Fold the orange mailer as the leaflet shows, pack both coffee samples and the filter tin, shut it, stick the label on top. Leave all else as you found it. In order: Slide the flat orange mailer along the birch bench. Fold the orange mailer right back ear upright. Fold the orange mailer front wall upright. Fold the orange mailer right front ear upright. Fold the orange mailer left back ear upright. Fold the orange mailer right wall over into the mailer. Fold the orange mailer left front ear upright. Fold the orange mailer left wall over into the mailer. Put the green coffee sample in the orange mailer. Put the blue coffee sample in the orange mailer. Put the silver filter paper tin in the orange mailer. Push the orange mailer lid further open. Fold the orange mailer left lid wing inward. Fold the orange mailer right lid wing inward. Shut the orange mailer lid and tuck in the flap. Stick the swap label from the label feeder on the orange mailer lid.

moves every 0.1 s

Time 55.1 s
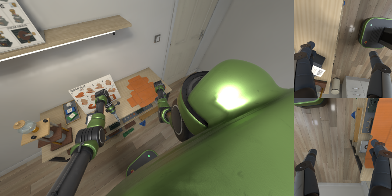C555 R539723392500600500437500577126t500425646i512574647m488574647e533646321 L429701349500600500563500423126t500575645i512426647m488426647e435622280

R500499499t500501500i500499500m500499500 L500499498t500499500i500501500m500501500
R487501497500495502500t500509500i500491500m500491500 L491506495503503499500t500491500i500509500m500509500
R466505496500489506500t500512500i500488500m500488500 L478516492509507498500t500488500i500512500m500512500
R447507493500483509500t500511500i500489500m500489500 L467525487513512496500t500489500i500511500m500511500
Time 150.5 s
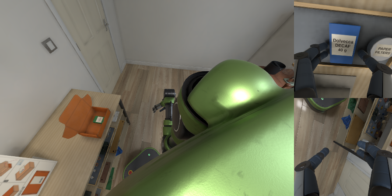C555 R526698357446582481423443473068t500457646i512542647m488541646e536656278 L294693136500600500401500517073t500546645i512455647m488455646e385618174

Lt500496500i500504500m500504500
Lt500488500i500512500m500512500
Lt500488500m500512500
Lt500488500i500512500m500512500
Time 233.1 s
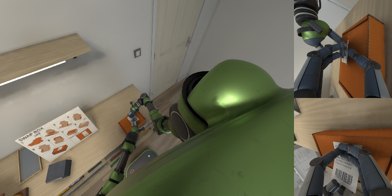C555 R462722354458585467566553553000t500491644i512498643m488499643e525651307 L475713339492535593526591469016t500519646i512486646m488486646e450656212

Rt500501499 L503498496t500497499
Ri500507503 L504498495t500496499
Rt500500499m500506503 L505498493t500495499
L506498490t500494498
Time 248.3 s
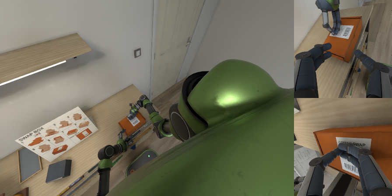C555 R462722350458585468567553553000t500491644i512497643m488498643e527653303 L462705308514557581579543456054t500536645i512465646m488465646e455652187

R519503503
R521503492i500508503m500506503
R521503483
R520503478
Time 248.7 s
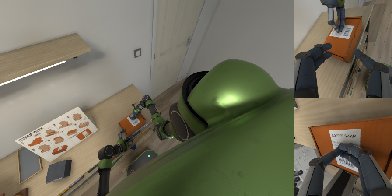C555 R468722347458585468567553553000t500491644i512498643m488499643e529653299 L462706308514557581579543456054t500536645i512465646m488465646e455652186

R519504477
R518503477
R515503481i500507503
R510503487
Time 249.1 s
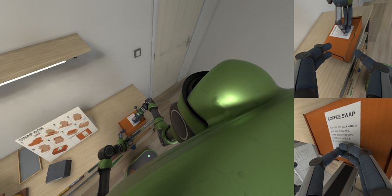C555 R474722341458585468567553553000t500491644i512499643m488499643e532655292 L462705308514557581579543456054t500536645i512465646m488465646e454652187

hold
Rt500499500
Ri500507503
hold
R498503493
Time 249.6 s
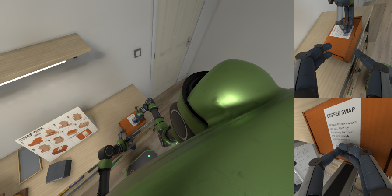C555 R474722341458585468567553553000t500491644i512499643m488499643e533655290 L462706308514557581579543456054t500536645i512465646m488465646e455652186

R492503486
R486503479
R483503476498500500500
R482503481
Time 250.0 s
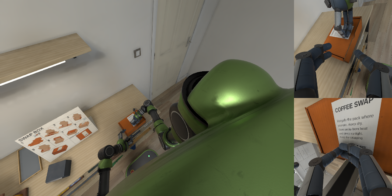C555 R469722335458585467567553552000t500490644i512500643m488500644e533655287 L461705308514557581579543456054t500536645i512465646m488465646e454652187

R482502491
R482503503t500501500m500504502
R481503512
R481503518
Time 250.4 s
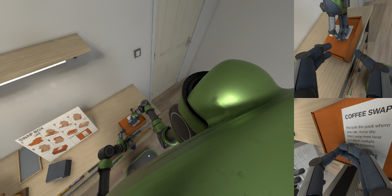C555 R463722337459585467567553552000t500491644i512499643m488500644e532655290 L461705308514557581579543456054t500536645i512465646m488465646e454652187

R481503521i500506503
R481503522m500503502
R481503521
R484503517
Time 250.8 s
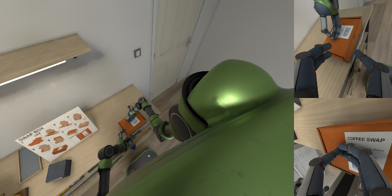C555 R457722344459585467567553552000t500490644i512499643m488499644e527654298 L461705308514557581579543456054t500536645i512465646m488465646e454652187

R490503510
hold
hold
hold
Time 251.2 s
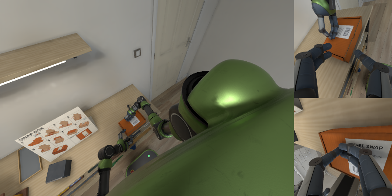C555 R455722346459585467567553552000t500490644i512499643m488499644e526653301 L461705308514557581579543456054t500536645i512465646m488465646e454652187

R499497501 L499497496t500503500i500497500m500497500
R501491501500501500500t500494501i500514504m500511503 L498494493
R509481504501504498500t500481502i500522504m500518503 L497492491
R520473506502508496500t500474501i500531502m500528501 L498491490
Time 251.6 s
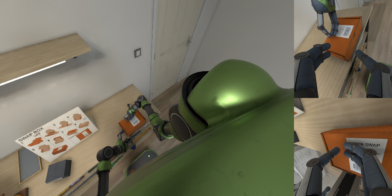C555 R457718346459586468569552550017t500479646i512514647m488512647e527653299 L461704305514558581579543456059t500539645i512462646m488462646e456652184

R532470509503513494500i500525500m500525500 L498491489
R539473512504516492500 L499491488
R543476515505518491500t500497500 L498491489
R545479517505519490500i500502500 L497491490
